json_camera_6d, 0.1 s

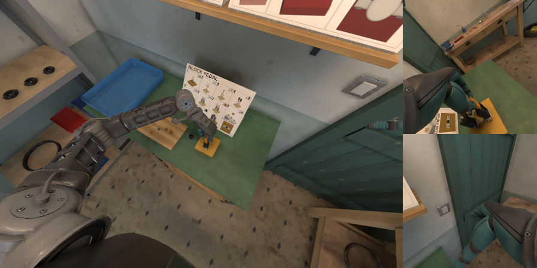R 415 -17 269, 0 -15 99, 100 1 0, 96, tips 15 -12 123, 21 106 124, 4 106 125, -13 107 122. L 24 21 654, 1 48 88, -87 -42 24, 3, tips 15 -34 124, 16 -59 126, 7 -45 62, -10 -43 55. Base. Head 31 64. Camera 776, 0 -44 -90
{"right": {"position": [0.415, -0.017, 0.269], "rotation": [0.008, -0.988, -0.152, 1.000, 0.009, -0.001], "gripper": 0.096, "thumb": [0.015, -0.012, 0.123], "index": [0.021, 0.106, 0.124], "middle": [0.004, 0.106, 0.125], "ring": [-0.013, 0.107, 0.122]}, "left": {"position": [0.024, 0.021, 0.654], "rotation": [-0.487, 0.767, -0.417, -0.873, -0.422, 0.243], "gripper": 0.003, "thumb": [0.015, -0.034, 0.124], "index": [0.016, -0.059, 0.126], "middle": [0.007, -0.045, 0.062], "ring": [-0.010, -0.043, 0.055]}, "base": [0.000, 0.000, 0.000], "head": [0.533, 1.115]}

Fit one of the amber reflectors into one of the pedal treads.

{"right": {"position": [0.415, -0.017, 0.269], "rotation": [0.008, -0.988, -0.152, 1.000, 0.009, -0.001], "gripper": 0.096, "thumb": [0.015, -0.012, 0.123], "index": [0.021, 0.106, 0.124], "middle": [0.004, 0.106, 0.125], "ring": [-0.013, 0.107, 0.122]}, "left": {"position": [0.024, 0.023, 0.658], "rotation": [-0.487, 0.767, -0.417, -0.873, -0.422, 0.243], "gripper": 0.000, "thumb": [0.016, -0.043, 0.121], "index": [0.017, -0.049, 0.123], "middle": [0.007, -0.045, 0.062], "ring": [-0.010, -0.042, 0.056]}, "base": [0.000, 0.000, 0.000], "head": [0.533, 1.115]}
